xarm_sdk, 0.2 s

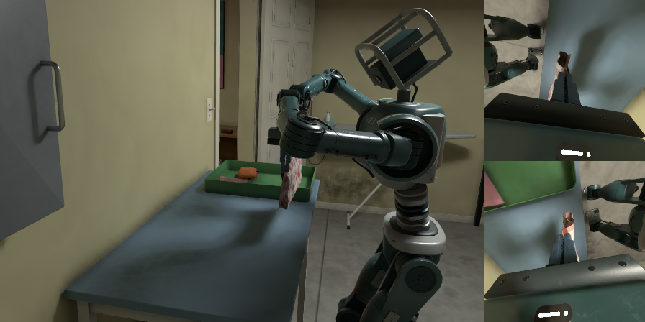R 363 -130 226, 0 0 -100, -100 -1 0, 3. L 366 125 228, 1 0 -100, 100 0 1, 3. Base. Camera 209 1352 561, 23 -94 -25, -97 -24 2
right.set_servo_cartesian([363.2, -129.8, 226.0, -179.9, -0.2, -89.4])
right.set_gripper_position(22)
left.set_servo_cartesian([366.3, 125.2, 227.9, 179.5, -0.1, 90.3])
left.set_gripper_position(23)
base.move(0.0, 0.0, 0.0)

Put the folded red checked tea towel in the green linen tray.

right.set_servo_cartesian([363.2, -130.4, 226.0, -180.0, -0.1, -89.4])
right.set_gripper_position(0)
left.set_servo_cartesian([366.2, 124.7, 227.9, 179.5, -0.2, 90.3])
left.set_gripper_position(0)
base.move(-0.6, -17.1, 0.0)
